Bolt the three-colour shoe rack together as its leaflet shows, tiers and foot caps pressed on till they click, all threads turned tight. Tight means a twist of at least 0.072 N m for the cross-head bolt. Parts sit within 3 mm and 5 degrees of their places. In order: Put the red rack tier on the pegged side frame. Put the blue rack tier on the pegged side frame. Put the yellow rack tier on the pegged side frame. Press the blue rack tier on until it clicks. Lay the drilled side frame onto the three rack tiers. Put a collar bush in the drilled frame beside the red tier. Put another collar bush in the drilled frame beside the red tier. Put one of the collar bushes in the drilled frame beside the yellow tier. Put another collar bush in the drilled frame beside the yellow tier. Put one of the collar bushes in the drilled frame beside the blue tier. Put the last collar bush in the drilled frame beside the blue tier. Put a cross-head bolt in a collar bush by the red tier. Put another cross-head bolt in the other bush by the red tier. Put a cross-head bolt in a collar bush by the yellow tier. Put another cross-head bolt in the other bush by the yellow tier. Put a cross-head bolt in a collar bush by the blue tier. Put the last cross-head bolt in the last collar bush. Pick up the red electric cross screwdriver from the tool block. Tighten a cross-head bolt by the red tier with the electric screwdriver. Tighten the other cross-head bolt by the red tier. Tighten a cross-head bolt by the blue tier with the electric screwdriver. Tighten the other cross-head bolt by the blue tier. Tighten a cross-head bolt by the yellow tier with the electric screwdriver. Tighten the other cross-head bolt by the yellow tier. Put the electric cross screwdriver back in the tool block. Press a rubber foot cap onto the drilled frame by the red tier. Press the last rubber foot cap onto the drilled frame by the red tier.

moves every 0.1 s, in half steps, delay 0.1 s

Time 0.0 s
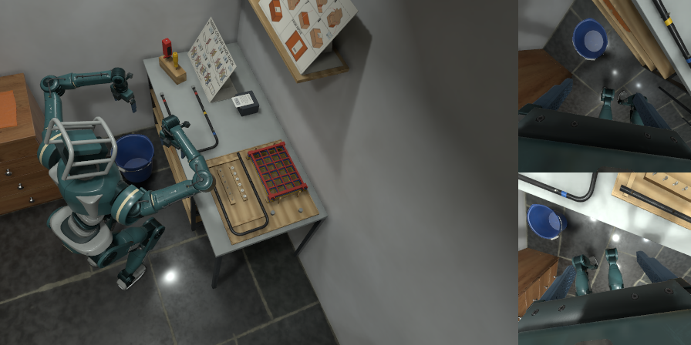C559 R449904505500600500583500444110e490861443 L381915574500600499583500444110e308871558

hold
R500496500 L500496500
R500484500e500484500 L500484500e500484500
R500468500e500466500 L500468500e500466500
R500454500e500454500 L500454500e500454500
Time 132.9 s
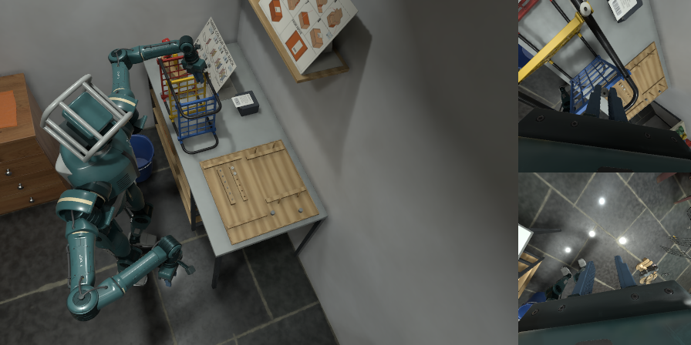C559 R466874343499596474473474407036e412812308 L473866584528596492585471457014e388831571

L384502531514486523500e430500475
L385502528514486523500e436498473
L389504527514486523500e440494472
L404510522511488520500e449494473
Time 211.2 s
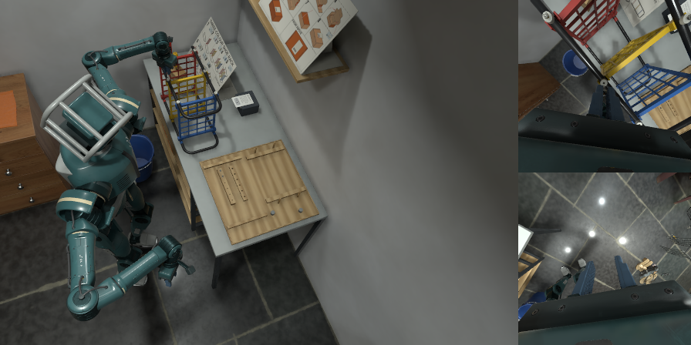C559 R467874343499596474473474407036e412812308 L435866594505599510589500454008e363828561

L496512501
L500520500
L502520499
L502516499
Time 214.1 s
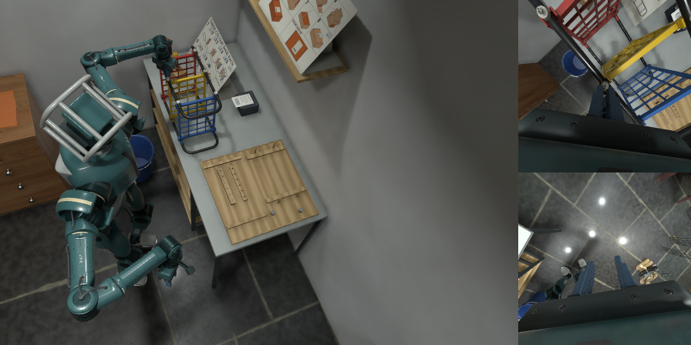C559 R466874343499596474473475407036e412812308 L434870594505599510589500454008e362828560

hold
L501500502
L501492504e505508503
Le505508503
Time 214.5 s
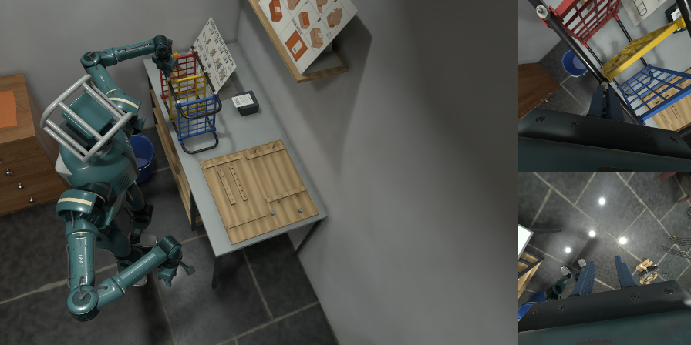C559 R467874343499596474473474407036e412812308 L434870594505599510589500454008e362829560

L500502500
L499510498
L500512500
L503510501
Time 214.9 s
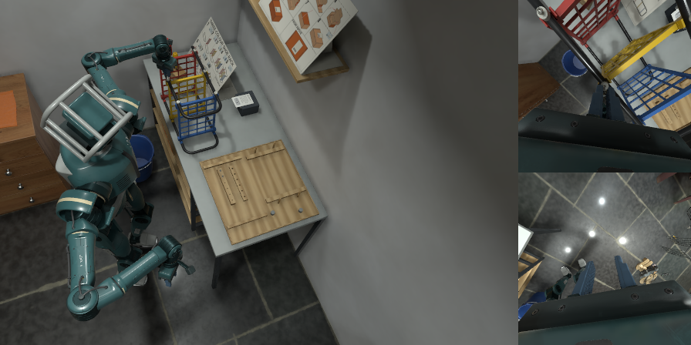C559 R467874343499596474473474407036e412812308 L434870594505599510589500454008e362829560

hold
hold
L502500499
L504492499
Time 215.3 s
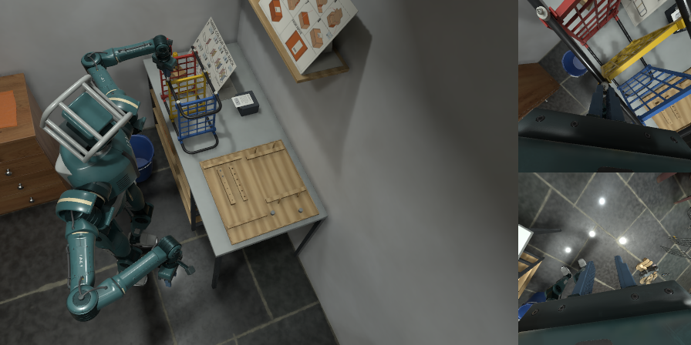C559 R466874343499596474473475407036e412812308 L434870594505599510589500454008e362829560

L504494499
L502502499
L499510498
L500512500
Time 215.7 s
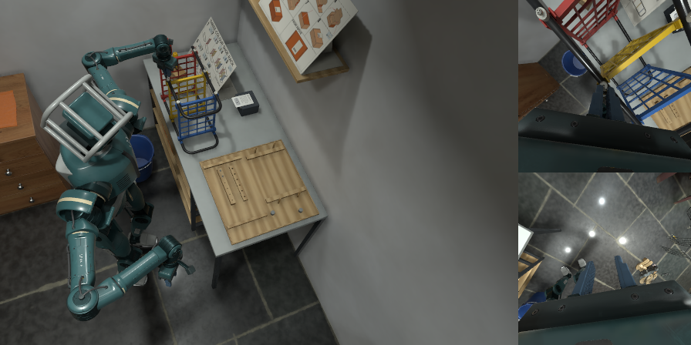C559 R467874343499596474473474407036e412812308 L435870594505599510589500454008e363829560

L500510500
hold
hold
hold
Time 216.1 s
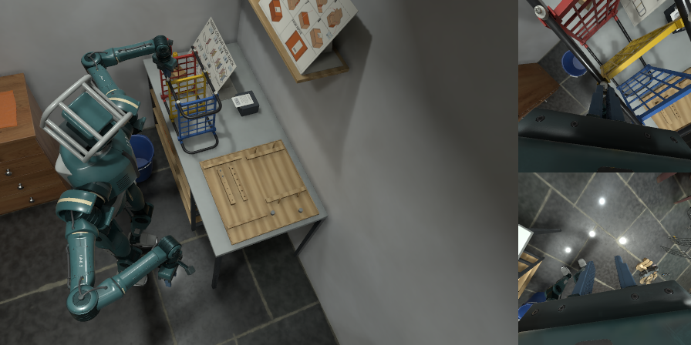C559 R466874343499596474473475407036e412812308 L435871594506599510589500454008e362829560

L499500503
L499486503
L498488501
L500500500
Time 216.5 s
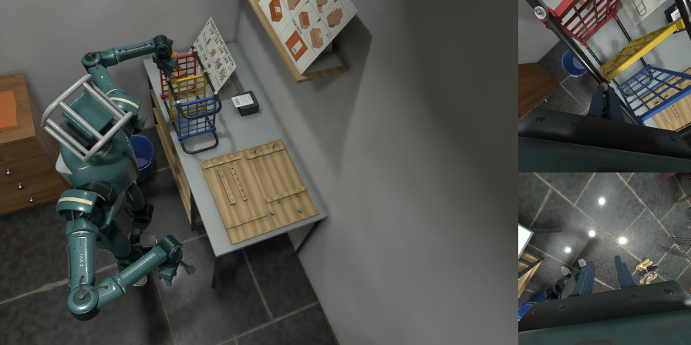C559 R467874343499596474473474407036e412812308 L435870594506599510589500454008e362828560

L501512502
L501514502
L500508500
hold
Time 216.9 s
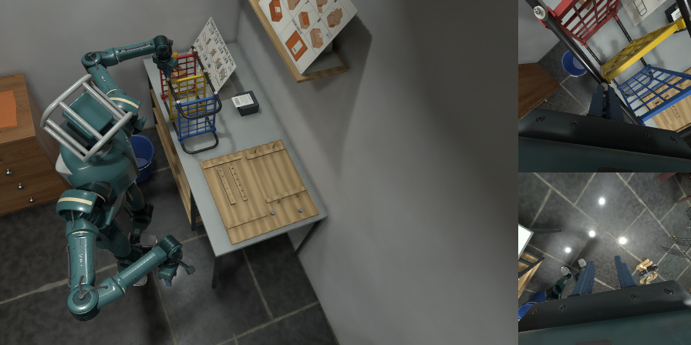C559 R467874343499596474473474407036e412812308 L435872594505599510589500454008e362829560

hold
hold
L500508500
L500516500
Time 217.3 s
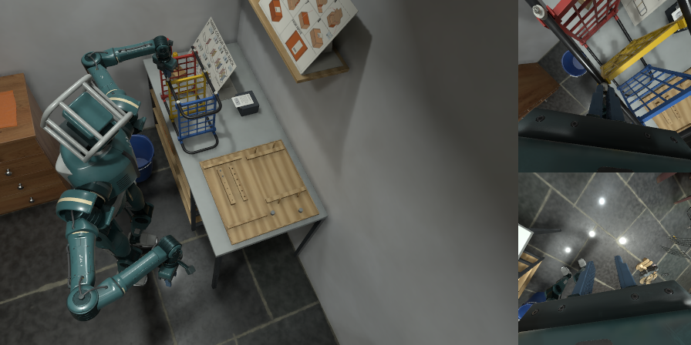C559 R467874343499596474473474407036e412812308 L435872594505599510589500454008e362829560

L500520500
L500518500
L500514500
L500510500500500500512
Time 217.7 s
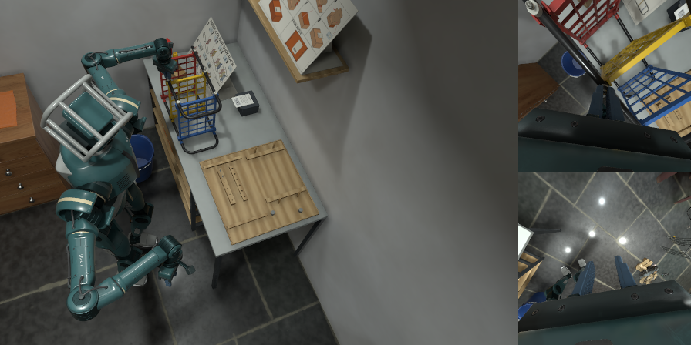C559 R467874343499596474473474407036e412812308 L435875594505599510589500454008e362829560

hold
hold
hold
L500498500
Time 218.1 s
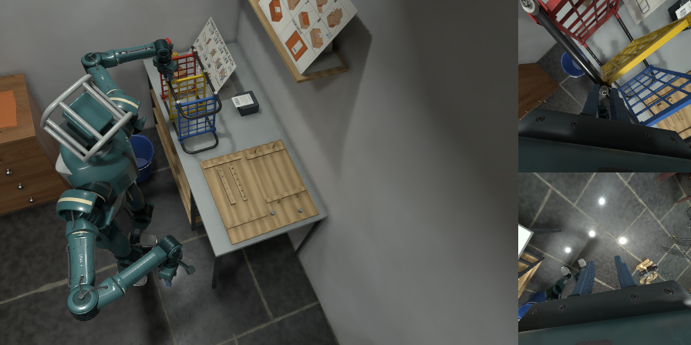C559 R467874343499596474473474407036e412812308 L435877594505599510589500454020e362829560

L501482497
L506464494497500499504e508500506
L527462480495502497500
L552472466490502495500
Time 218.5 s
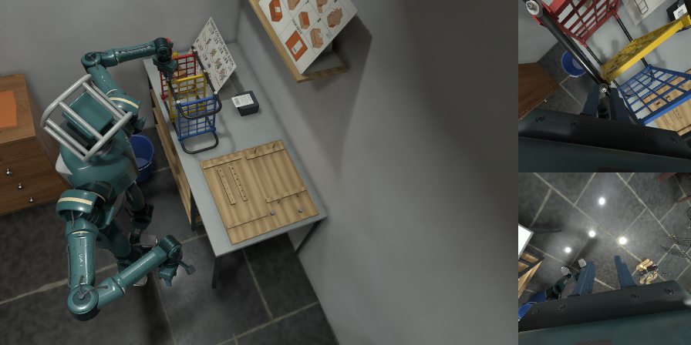C559 R467874343499596474473474407036e412812308 L435873594506599509589499454021e362829560

L572486446485502492500
L586494429480504490500
L586496416478506486500e546512523
L581494407480506484500e537518517
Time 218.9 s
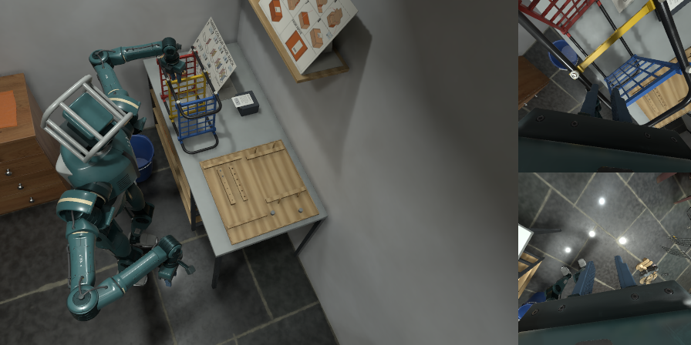C559 R467874343499596474473474407036e412812308 L451869581512599497587488452024e373830566

L572488402480506477500e527518510
L567484397478506472500e518518504
L563484394479506469500e513520502
L563488394482508470500
